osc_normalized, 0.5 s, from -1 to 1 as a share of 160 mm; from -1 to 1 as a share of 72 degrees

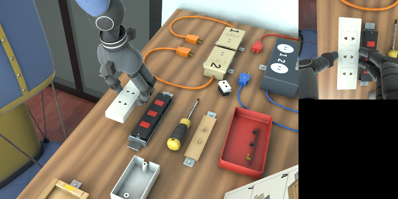R 443 212 67, 1 21 -98, 97 24 6, 46, tips 0 -34 176, 15 34 178, -15 34 178. Base. Camera 890 -241 660, -46 55 -70, 76 65 1

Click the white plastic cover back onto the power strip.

[0.231, -0.002, -0.010, 0.000, 0.000, 0.000, 0.60, 0.000, 0.000, 0.000, 0.000, 0.000, 0.000, 0.000, 0.000, 0.000, 0.000, 0.000, 0.000]
